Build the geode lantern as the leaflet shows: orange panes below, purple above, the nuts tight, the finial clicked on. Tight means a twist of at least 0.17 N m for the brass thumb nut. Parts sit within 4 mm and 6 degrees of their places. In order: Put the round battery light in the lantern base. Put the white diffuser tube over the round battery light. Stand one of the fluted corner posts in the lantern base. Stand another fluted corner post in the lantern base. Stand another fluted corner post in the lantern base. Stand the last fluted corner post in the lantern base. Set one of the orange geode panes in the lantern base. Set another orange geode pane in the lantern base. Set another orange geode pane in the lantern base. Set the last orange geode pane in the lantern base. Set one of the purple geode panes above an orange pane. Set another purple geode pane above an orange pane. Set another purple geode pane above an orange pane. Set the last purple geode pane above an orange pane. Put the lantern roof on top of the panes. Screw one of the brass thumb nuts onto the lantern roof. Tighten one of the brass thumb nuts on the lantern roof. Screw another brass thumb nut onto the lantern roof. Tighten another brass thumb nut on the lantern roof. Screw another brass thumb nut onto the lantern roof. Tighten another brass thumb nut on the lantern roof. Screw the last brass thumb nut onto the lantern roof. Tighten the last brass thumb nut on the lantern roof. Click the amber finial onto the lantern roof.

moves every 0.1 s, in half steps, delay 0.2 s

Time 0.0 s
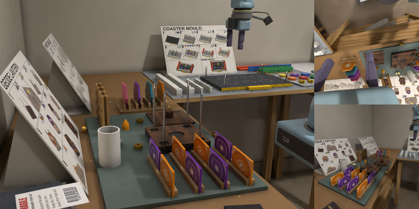C516 R570538549500600500527500404072e613444495

hold
B500495500
B500484500
B500469500
B500456500
B500449500
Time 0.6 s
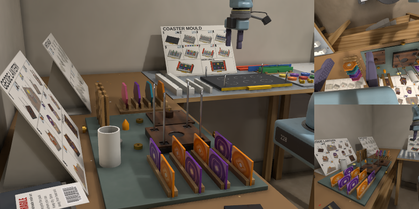C516 R568538555500600501527501404072e611444501

B500449499
B500455499
B500468500
B500483500
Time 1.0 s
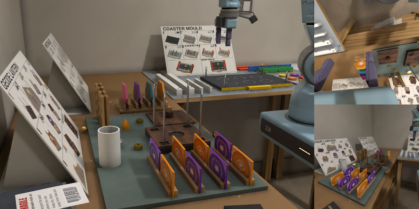C516 R562538577500600500527500404072e605444522

hold
hold
hold
hold
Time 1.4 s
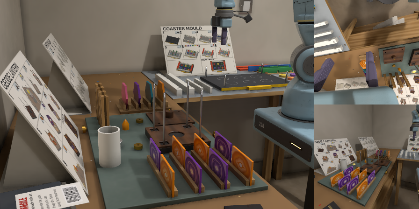C516 R561538581500600500527500404072e604444527

hold
hold
R482504478500500500486
R461508451
R439512425
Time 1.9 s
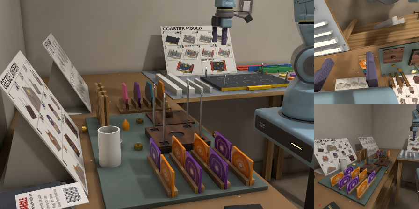C516 R561538580500600500527500404071e604444526

R425514409
R418516399
R416516397
R418516397
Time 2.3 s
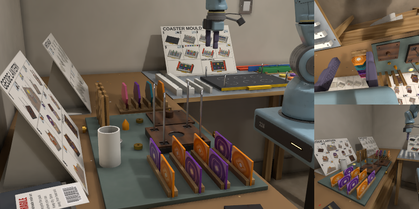C516 R547541563500600501527501404058e601444523

R418518397
R418518397
R416516399
R416516397
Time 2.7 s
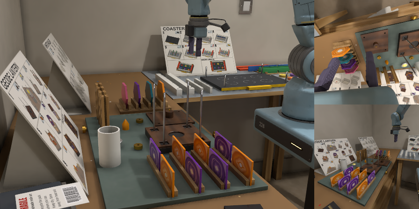C516 R529545540500600501527501404058e590447517

R418516399
R416516397
R416518399
R418518399
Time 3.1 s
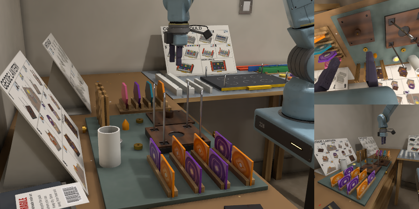C516 R511548517500600500527500404058e576453508

R418516399
R418516399
R418518399
R418520399
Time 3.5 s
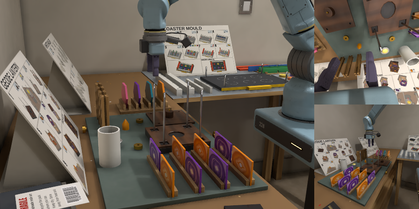C516 R493552494500600500527500404058e562463497

R419524403
R433550423
R455578445e451572461
R476604474e460562471
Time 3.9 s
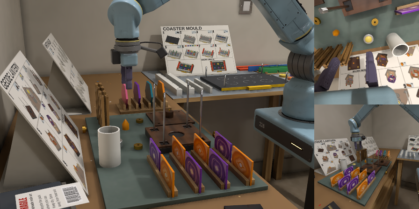C516 R475557472500600500527500404058e548478486

R492614494e466552483
R498598504e474542492
R500570504
R502538502
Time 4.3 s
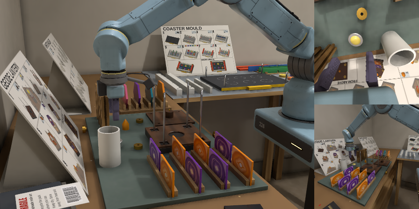C516 R471579466500600500527500404058e540491481

hold
hold
hold
R496516506
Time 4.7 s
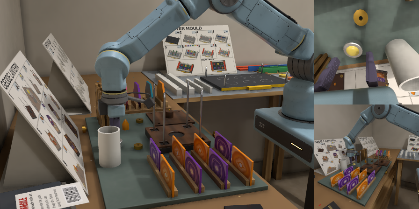C516 R471586466500600500527500404058e539493481

R494532512
R496538512
R498532510
R498518504
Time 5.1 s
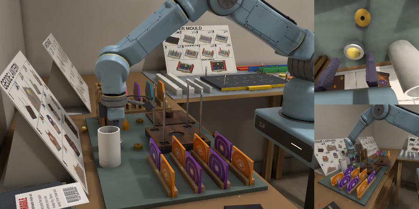C516 R470591468500600500527500404058e537496482

hold
hold
hold
R500500500500500500460
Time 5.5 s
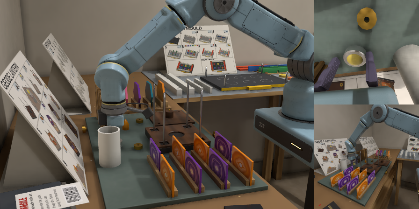C516 R470594469499600500527500404058e536497482

R502500500500500500460
R500500500500500500460
R500500500500500500460
R500500502500500500490
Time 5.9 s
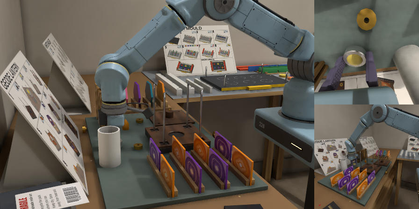C516 R470594468499600500527500404041e536497482

R500500500500500500490
R500500500500500500490
hold
hold
hold
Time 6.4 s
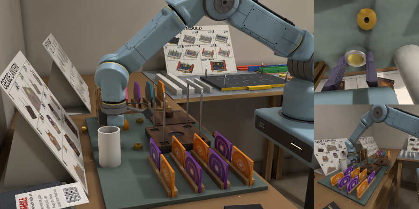C516 R470594469499600500527500404040e536497482

hold
R500472500
R500440500
R500410500
R502392500
R512386502
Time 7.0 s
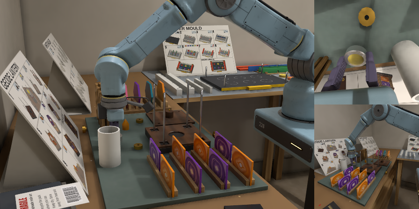C516 R470585469499600500527500404040e540491483

R530390504
R564416511
R596440517
R614458520
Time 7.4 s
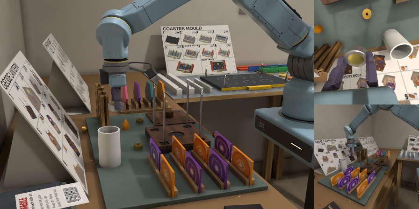C516 R475561470499600500527500404040e551476486

R620466522
R618478520
R606492518
R576530513
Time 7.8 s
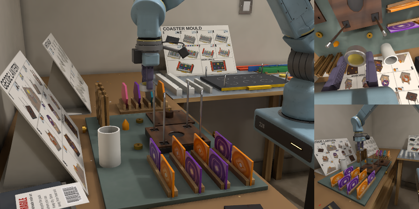C516 R500552474499600500527500404040e571459491

R546564509
R520574502
R506562500
R502534500
